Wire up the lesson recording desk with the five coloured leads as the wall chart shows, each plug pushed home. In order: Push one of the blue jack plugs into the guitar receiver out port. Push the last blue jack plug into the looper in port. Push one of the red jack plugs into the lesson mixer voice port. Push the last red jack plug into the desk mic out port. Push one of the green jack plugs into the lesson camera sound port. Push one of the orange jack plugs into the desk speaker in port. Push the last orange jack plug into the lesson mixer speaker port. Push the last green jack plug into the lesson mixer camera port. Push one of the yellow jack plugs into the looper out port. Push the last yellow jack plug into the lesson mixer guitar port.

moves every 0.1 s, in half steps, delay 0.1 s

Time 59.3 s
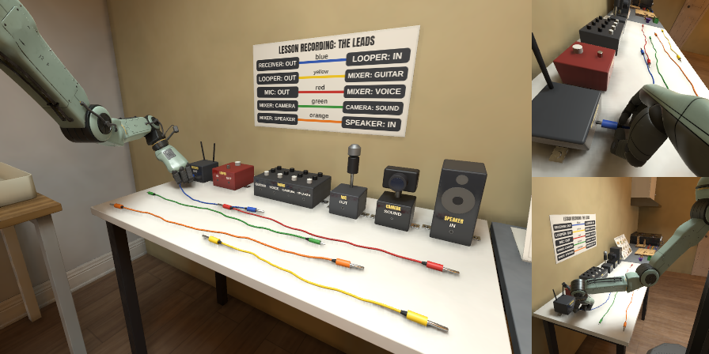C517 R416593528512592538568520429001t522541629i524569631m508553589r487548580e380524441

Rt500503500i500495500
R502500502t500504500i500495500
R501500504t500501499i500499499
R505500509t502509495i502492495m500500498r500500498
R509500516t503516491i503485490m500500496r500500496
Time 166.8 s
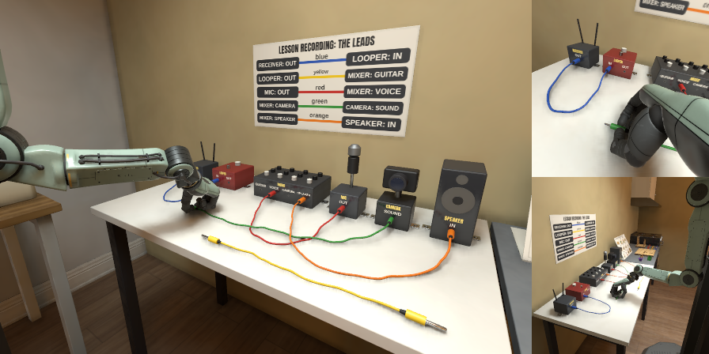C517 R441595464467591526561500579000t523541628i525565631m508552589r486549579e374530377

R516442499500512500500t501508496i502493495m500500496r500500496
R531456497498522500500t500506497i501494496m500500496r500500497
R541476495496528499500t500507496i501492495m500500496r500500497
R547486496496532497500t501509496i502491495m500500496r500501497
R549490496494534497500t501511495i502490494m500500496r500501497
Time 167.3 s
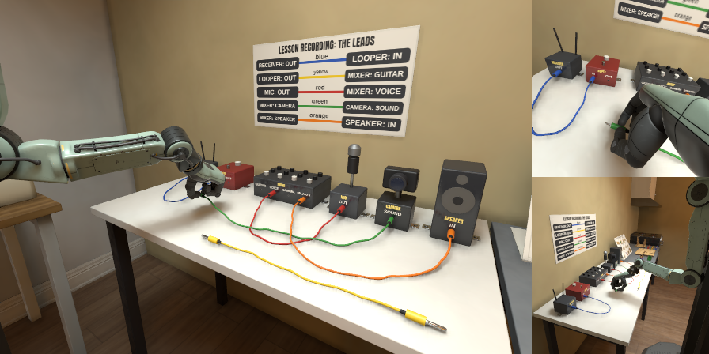C517 R451585463474592530577501564000t523541628i525564631m508552582r486549573e373530376

R547492496494534497500t501512494i502488492m500500496r500501497
R547494496494534499500t502513493i502487491m500500496r500501497
R547494496494534499500m500501497r500501497
R549494496494534497500t501515493i500485491r500501497
R547496496494534499500t502515493m500502499r500501498
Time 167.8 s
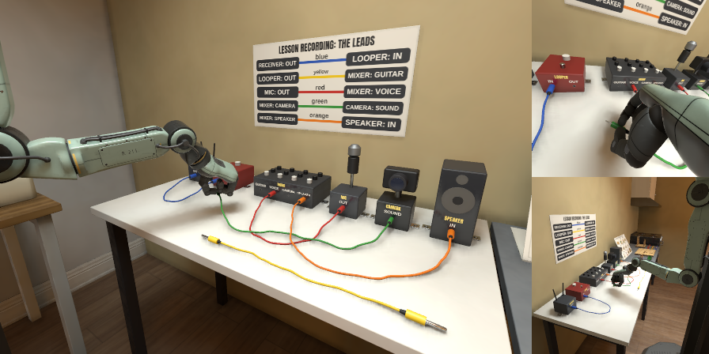C517 R463583462484593532592503538000t523542628i525564630m508553577r486551569e376530378

R547498498494534499500
R549498498494534499500
R547500496494534501500
R549500496494534501500
R549500496494534499500
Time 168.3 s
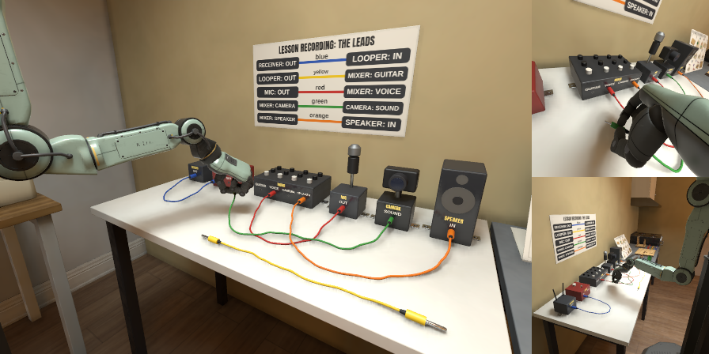C517 R479583461495595531600505502000t523542628i525564631m508554576r486552567e385530384

R547500498494534499500
R547502498494534501500
R549504496495534503500
R549504496495534503500
R549504496493534503500
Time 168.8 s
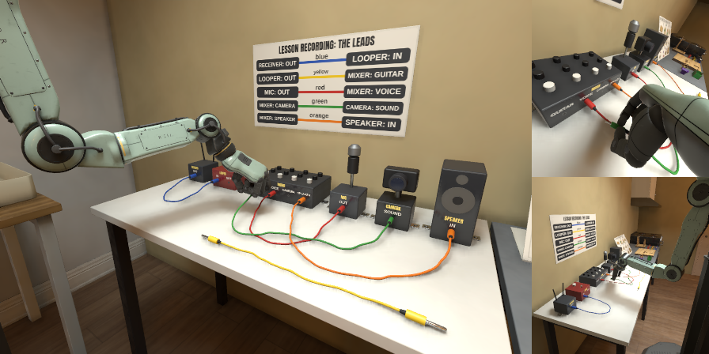C517 R493584460502596528595506469000t523542628i525564631m508554576r486552567e395528394

R549506498496534501500
R549506498496534501500
R547508498495532503500
R542516503495526503500
R535526508496520501500
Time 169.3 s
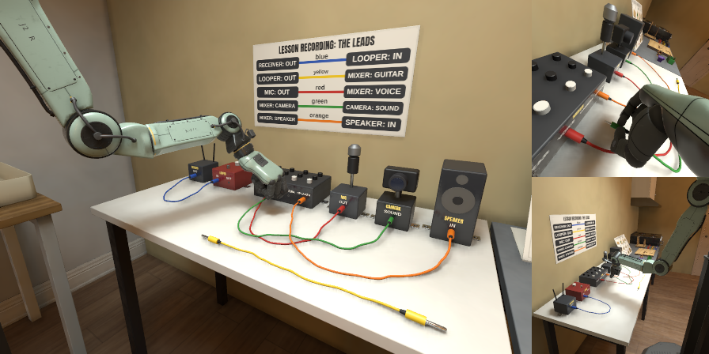C517 R506587459507597523581507442000t523542628i525564631m508554576r486552567e409523405

R525526510498512500500
R510522510
R503512505
Rt502513494i503486491m500500499
Rt502512495i502488492
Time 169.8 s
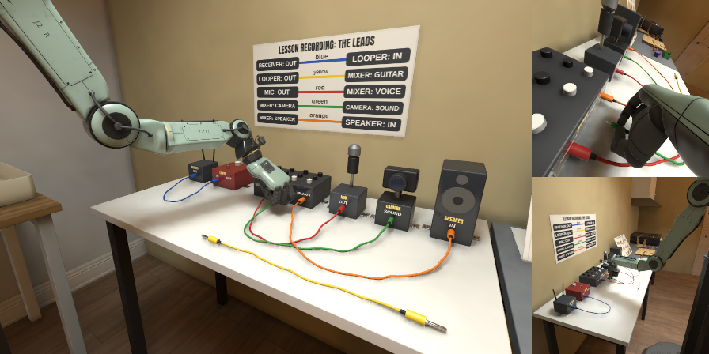C517 R510591461509597521578507438000t523542628i525564631m508554576r486552567e414521410

R498500500t501507497i502492495r500501499
hold
hold
hold
hold
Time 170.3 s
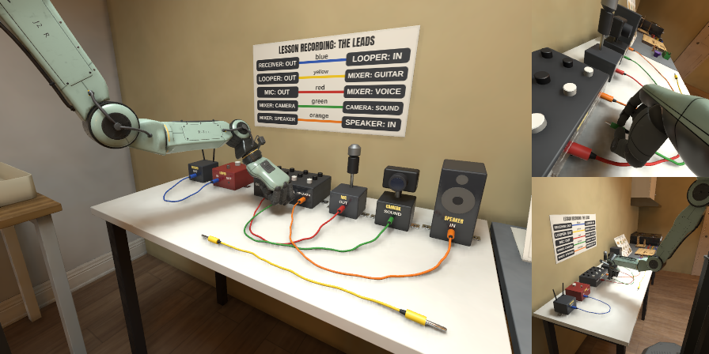C517 R510591461509597521578507438000t523542628i526564631m508554575r486553567e414521410

hold
hold
hold
hold
hold
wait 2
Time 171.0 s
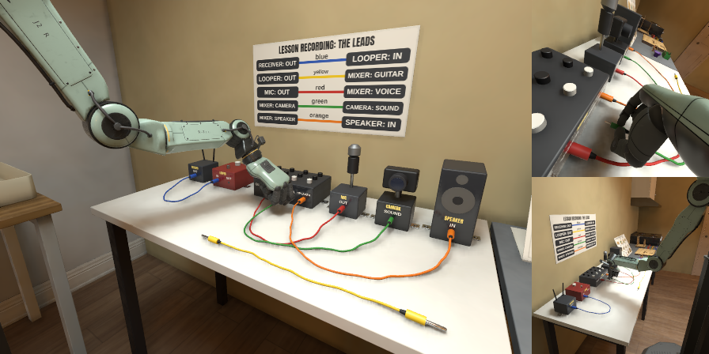C517 R510591461509597521578507438000t523542628i526564631m508554575r486553567e414521410

R507500507500498500500
R513500517500496500500
R517498521500494500500
R517498521500494500500
R515498519
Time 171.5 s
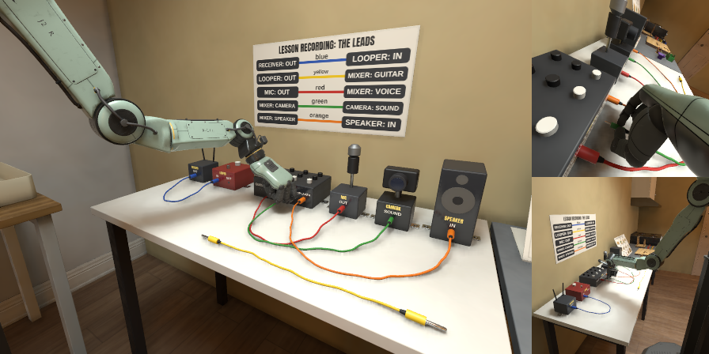C517 R513591465508597521580507441000t523542628i526564631m508554575r486553567e418518413

R511500516502498500500
R508500514
R507500509502500498500
hold
Rt502508497r500499501
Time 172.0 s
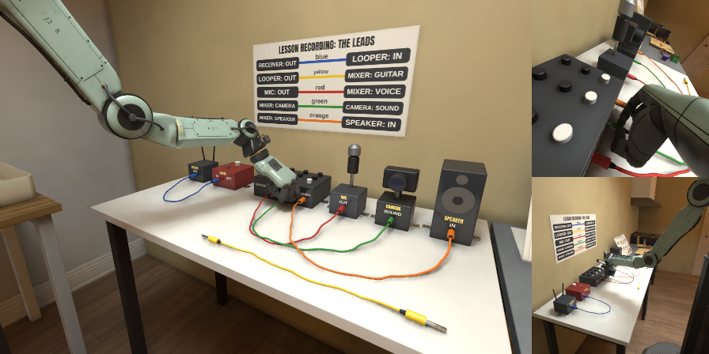C517 R515592468508597523581507441000t523542628i526564631m508554575r486553567e420517415

Rt502509496i501491494
R502500502t502511495i501489493
Rt503512494i502488492
Rt503514493i503487491
Rt503515492i503485490
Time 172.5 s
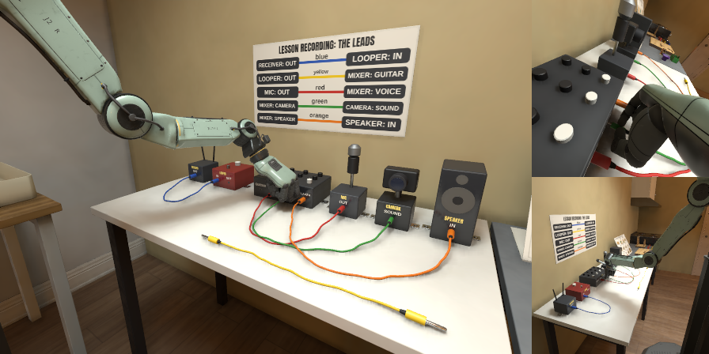C517 R515592468508597523581507441000t523542628i526564631m508554575r486552567e420517415

hold
R502498502500502500500t503518491i503483488m500500501
R502498502500508500500t503519490i503481487
R502500502500516500500t504520490
R502500502500520500500t504520489
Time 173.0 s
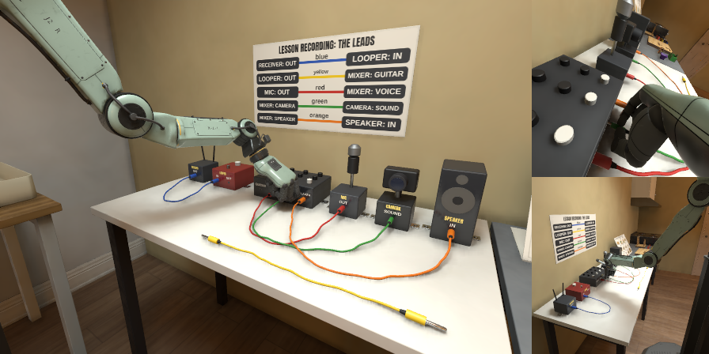C517 R515591469509597523577507437000t522542629i525564632m508554576r486552567e421516416

R502500500500520500500i504481486
hold
R504500501
R506500503
R509500506
